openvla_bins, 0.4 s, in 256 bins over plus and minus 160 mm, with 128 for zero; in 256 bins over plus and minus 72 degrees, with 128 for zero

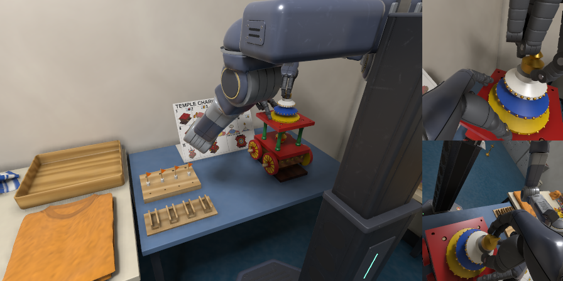R 323 -200 957, 1 87 49, -50 43 -75, 39, tips 15 20 124, 24 73 125, 6 74 125, -10 40 66, -22 39 60. L 277 -128 1026, 61 77 17, -45 52 -73, 96, tips 18 10 122, 24 -104 125, 7 -106 125, -10 -40 66, -22 -39 60. Base. Camera 625, -2 -87 -49

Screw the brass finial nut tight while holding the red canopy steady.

128 127 128 128 127 127 99 128 130 128 127 126 128 128 126 128 128 128 128 128 128 128 128 128 128 128 128 128 227 128 128 128 128 128 128 127 127 127 128 128 128 128 128 128 128 128 128
